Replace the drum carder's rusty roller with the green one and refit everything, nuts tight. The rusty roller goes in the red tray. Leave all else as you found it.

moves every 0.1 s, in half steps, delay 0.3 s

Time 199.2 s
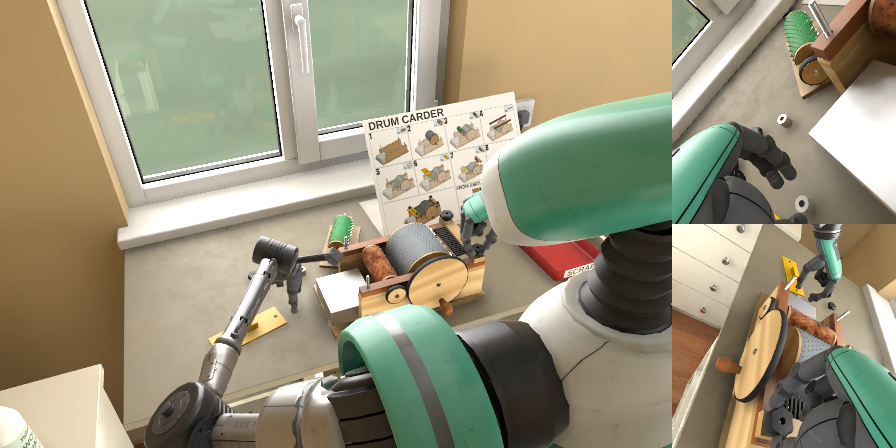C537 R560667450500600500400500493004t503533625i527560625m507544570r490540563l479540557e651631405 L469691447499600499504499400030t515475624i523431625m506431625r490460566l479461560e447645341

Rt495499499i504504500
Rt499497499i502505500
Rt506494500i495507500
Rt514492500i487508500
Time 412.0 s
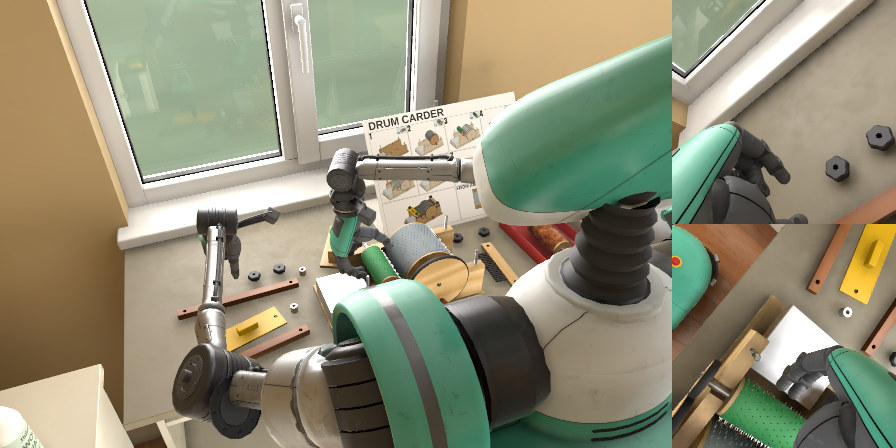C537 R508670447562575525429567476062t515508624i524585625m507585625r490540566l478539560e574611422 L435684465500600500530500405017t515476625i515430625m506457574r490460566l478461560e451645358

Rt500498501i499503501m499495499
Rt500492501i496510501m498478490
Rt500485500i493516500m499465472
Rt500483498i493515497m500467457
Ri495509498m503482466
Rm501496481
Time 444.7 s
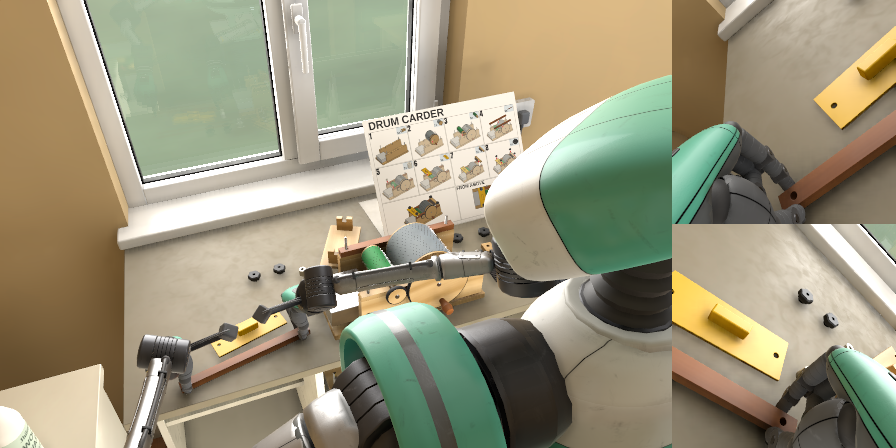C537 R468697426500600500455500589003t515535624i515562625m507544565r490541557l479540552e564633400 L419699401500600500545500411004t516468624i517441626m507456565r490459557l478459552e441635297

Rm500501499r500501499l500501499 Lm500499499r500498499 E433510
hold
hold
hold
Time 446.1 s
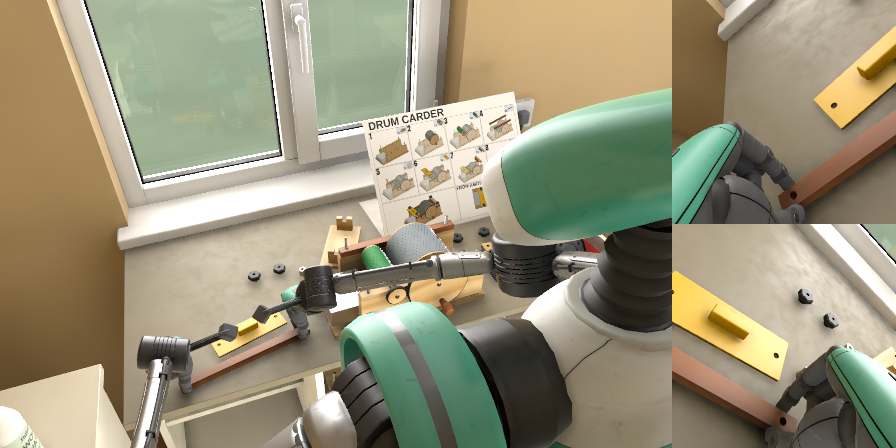C537 R468697426500600500455500589004t515535624i515562625m507545563r490543555l478542551e564633400 L419699401500600500545500411005t516468624i517441626m507455563r490457556l478459551e445642296

Le532542511
hold
hold
R500496500 L500498500
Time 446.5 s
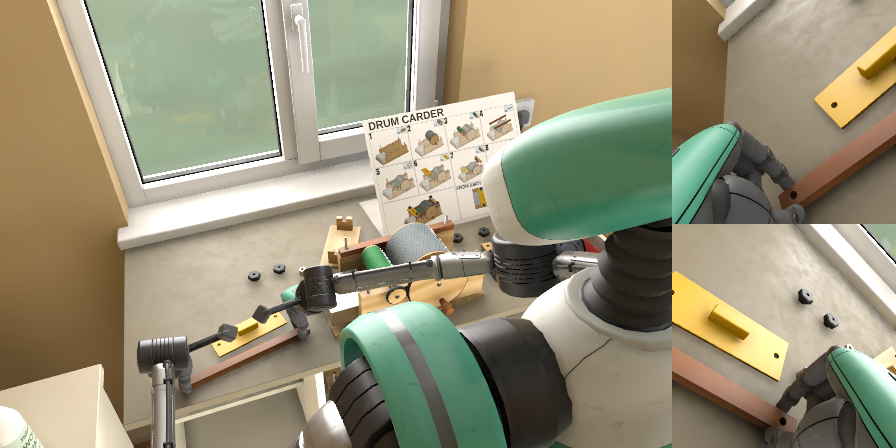C537 R468697426500600500455500589004t515535624i515562625m507545563r490543555l478542551e564633400 L419699401500600500545500411005t516468624i517440626m507455563r490457556l478459551e453653298

R500484500 L502486501t502482494
R500470500 L502470501
R502452499500502500500 L502452501
R503438497 L506438502500502500500
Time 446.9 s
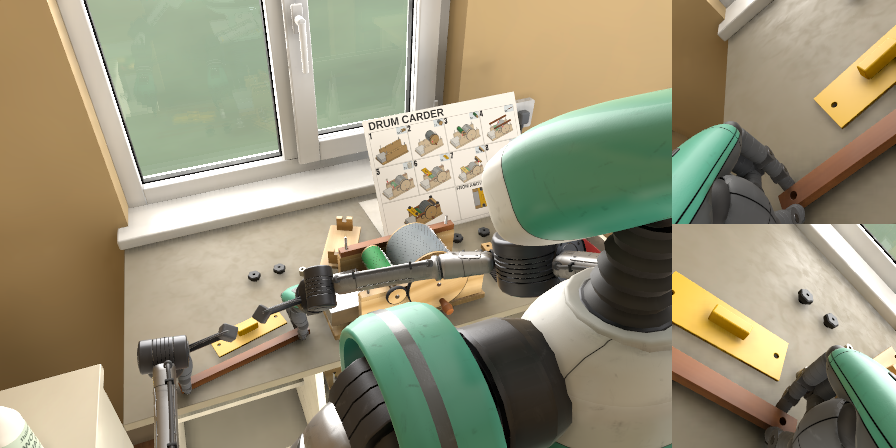C537 R468696426500600500455500589004t515535624i515562625m507545563r490543555l478542551e565632400 L419698401500600500545500411005t516468624i517441626m507455563r490457556l478459551e453653298

R511422499500502500500 L512420503
R518410501500504500500 L521410508500504500500
R530408504e530460535 L532410513
R542414507498502499500e538446542 L541416516499504498500
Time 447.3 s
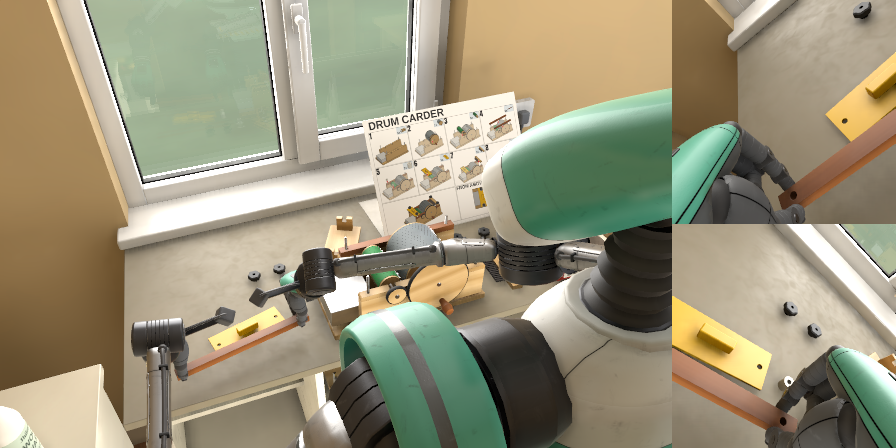C537 R469683426500600500456500590004t515535624i515562625m507545563r490543555l478542551e567628404 L420685402500600500545500411005t516468624i517441626m507455563r490457556l478459551e450650298

R555424511498504499500t505519493e551456541 L557424520499504498500
R568432517e560476537 L570432525
R578444519498502499500 L579446528500504500500
R583456521498504499500 L585458530t503481494
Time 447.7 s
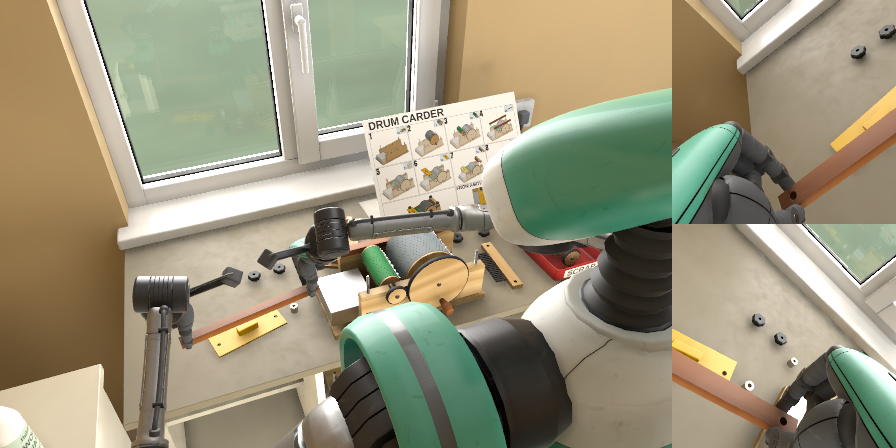C537 R481663428500600501459499591004t515535624i515562625m507545563r490543555l478542551e576619413 L430665405500600500542500409005t516468624i517441626m507455563r490457556l478459551e445645303

R589468522 L590468533501504498500
R593476524498502499500 L596476535
R597486525498504499500e593496515 L600486536501504498500
R599492525e595494509 L602492536
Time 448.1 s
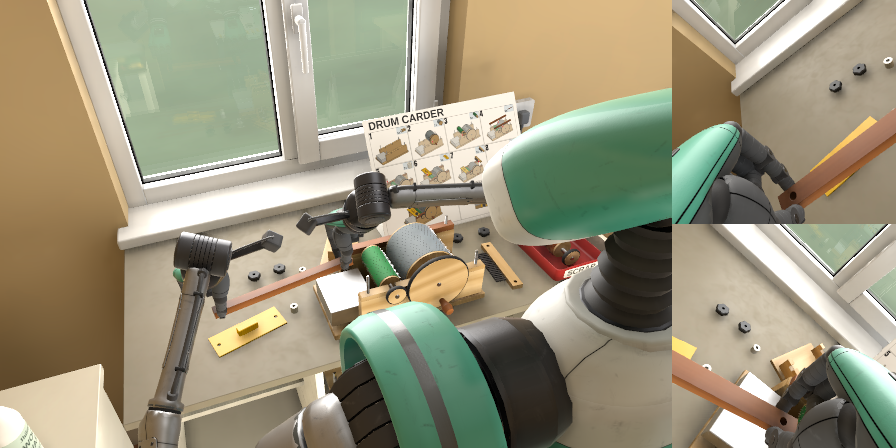C537 R499654434500600501460499592004t515535624i515562625m507545563r490543555l478542551e593617420 L449656412500600500540500408005t516468624i517441626m507455563r490457556l478459551e442643312

R599496523498502499500 L602496536501504498500
R599498525498504499500 L602498536
R599498525 L602500536500504500500
R599502523499502498500 L602500536500506500500
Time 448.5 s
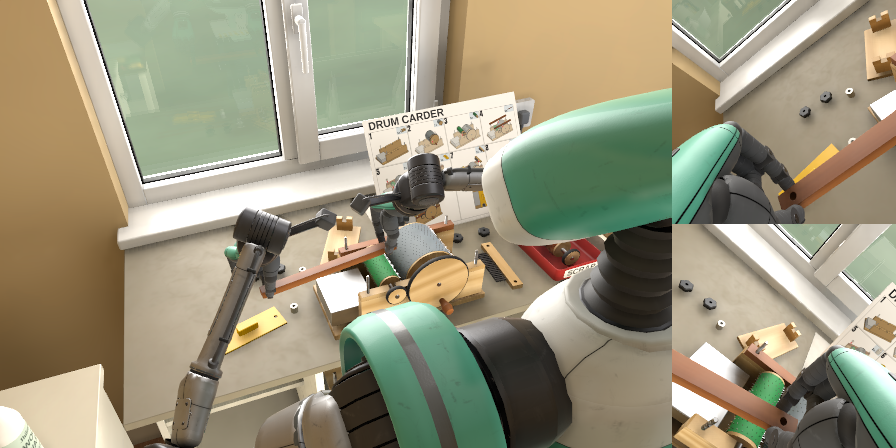C537 R521653440499600500463499593004t515535624i515562625m507545563r490543555l478542551e614617422 L470655419500600499538499407005t515468624i517441626m507455563r490457556l478459551e446647327

R599502525498504499500e592492474 L602500536
R599502525e592488467 L603502534502504499500t504481493i502520492
R591508523500502500500e583492463 L595508532502504499500
R582514520500502500500 L585514530
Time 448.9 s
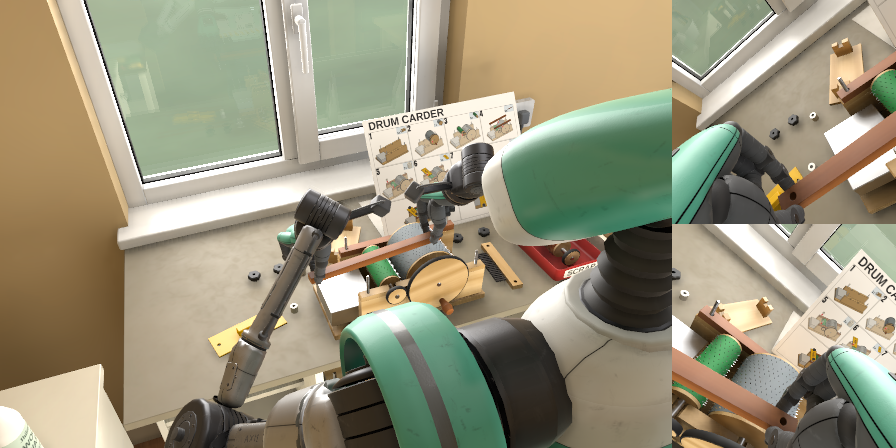C537 R540653445500600500465500594004t515535624i515562625m507545563r490543555l478542551e635617417 L488655426500600499536499407005t515468624i517441626m507455563r490457556l478459551e454651344

R562520515 L565520522500502500500
R542528507498502499500 L544528514
R520526503 L523526508501502498500
R504520501 L507520504
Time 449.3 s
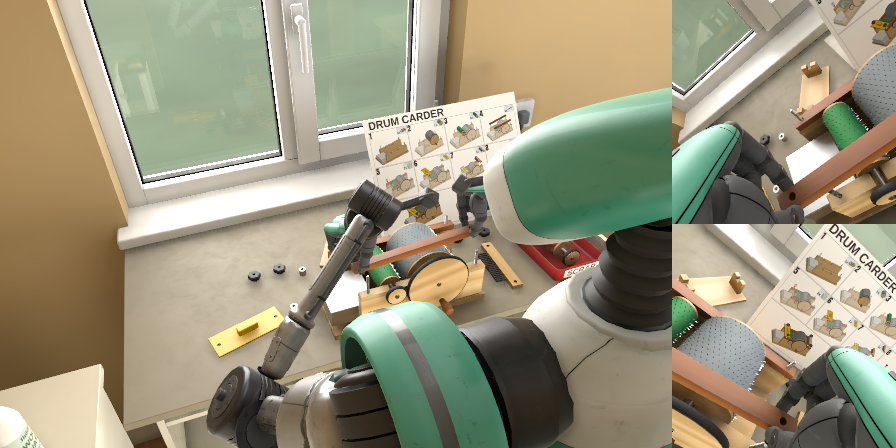C537 R557656450499600500466499594004t515535624i515562625m507545563r490543555l478542551e651616409 L505658431499600499534500406005t515468624i516441626m507455563r490457556l478459551e464653354

R498512499 L502510501
hold
R499502498500500500500
L504500501
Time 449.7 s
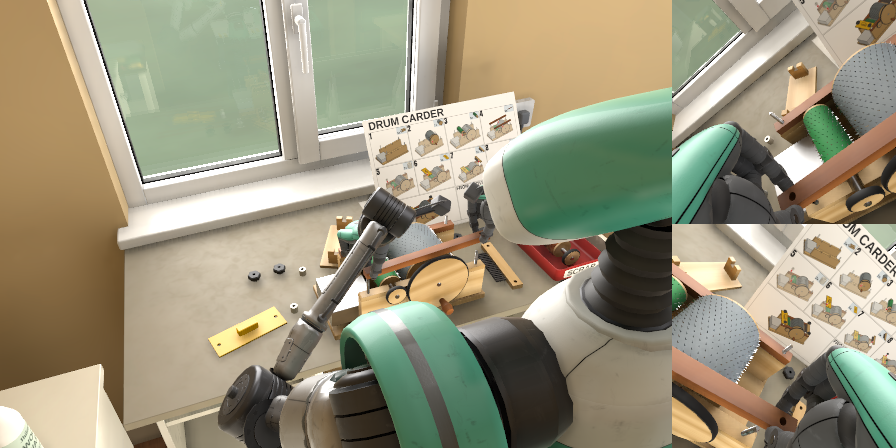C537 R560660451500600500467500594004t515535624i515562625m507545563r490543555l478542551e653617408 L508662432500600499533499406005t515468624i516441626m507455563r490457556l478459551e465654353

hold
R497502497500502500500 L499502504500504500500
R497504497500506500500 L496504507500506500500
R497506497500506500500 L495506509500506500500
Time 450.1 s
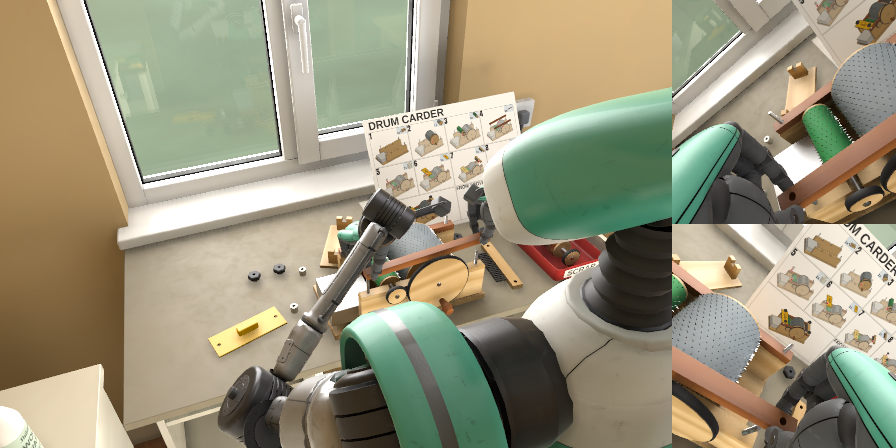C537 R560660451500600500467500594004t515535624i515562625m507545563r490543555l478542551e653617408 L508662432500600499533499406005t515468624i516441626m507455563r490457556l478459551e465654353

R499506498500506500500 L497506510502506501500
R499508496 L498504508
R497508495500504500500 L499504504500504500500
R499508498 L499506502
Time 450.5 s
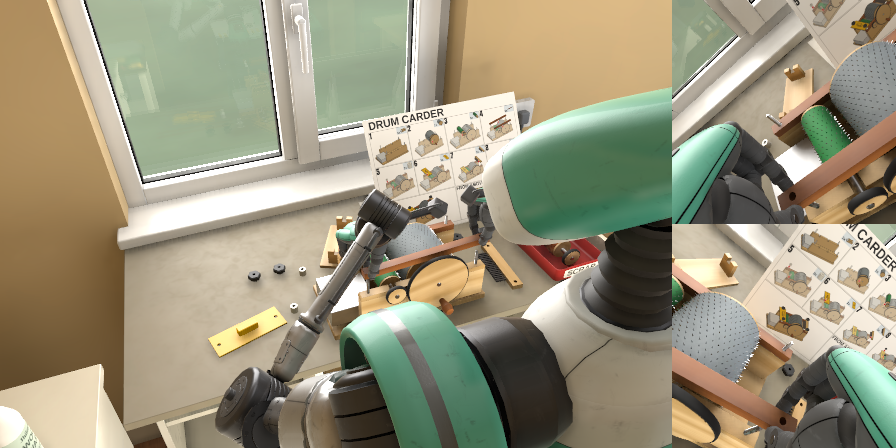C537 R560661450500600500471500596004t516535624i515562625m507545563r490543555l478542551e652617408 L507663434500600500529500404005t515468624i516441626m507455563r490457556l478459551e464654353

R498510499 L500510500
R498512499 L500510500
R500500500 L500500500
hold
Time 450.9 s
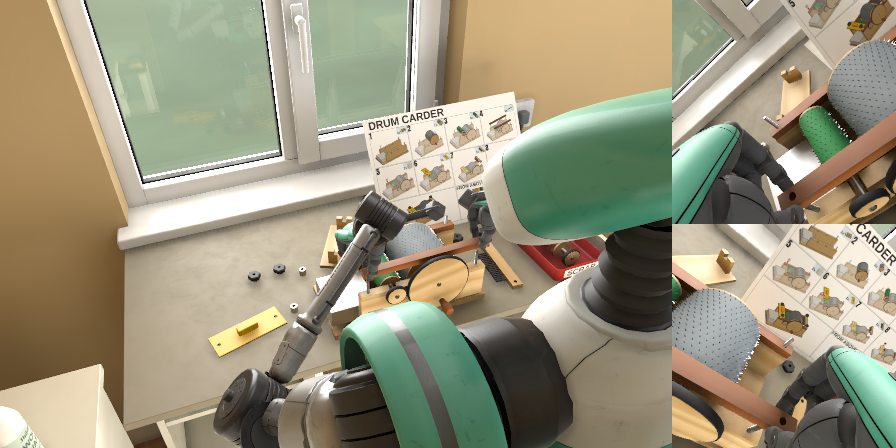C537 R560663450500600500473500596004t515535624i515562625m507545563r490543555l478542551e652618408 L507664435500600500527500404005t515468624i516441626m507455563r490457556l478459551e464654352

hold
hold
hold
hold
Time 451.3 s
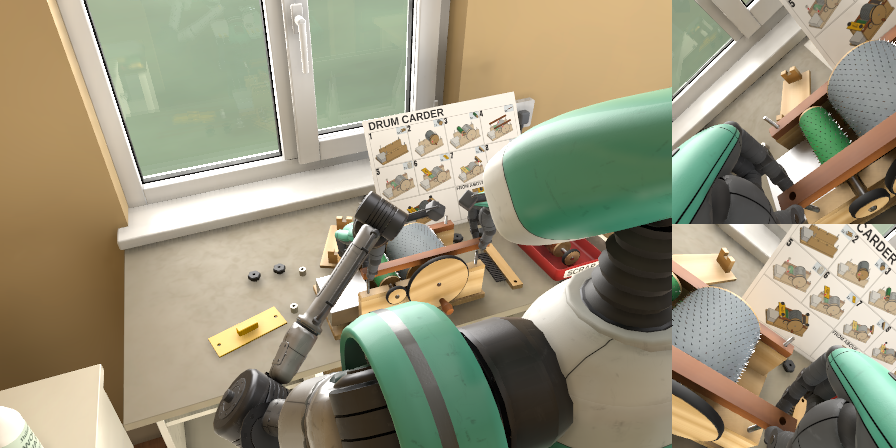C537 R560663450500600500473500596004t516535624i515562625m507545563r490543555l478542551e652618408 L507664435500600500527500404005t516468624i516441626m507455563r490457556l478459551e464654352

hold
R498502499 L500502500
R499506498 L500506500
R499508498 L500510500
R498508499 L500514500
R498498501 L500500500
hold
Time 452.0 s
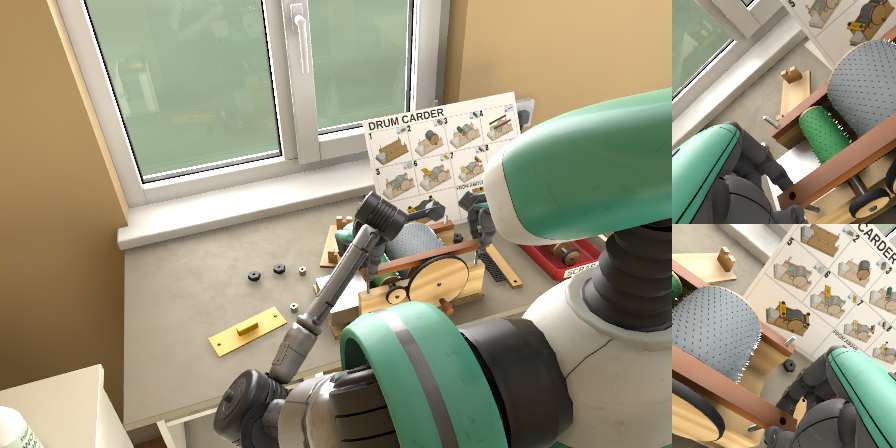C537 R560664450500600500473500596004t516535624i515562625m507545563r490543555l478542551e652619408 L507664435500600500527500404005t515468624i516441625m507455563r490457556l478459551e464654352

hold
hold
R501498498
hold
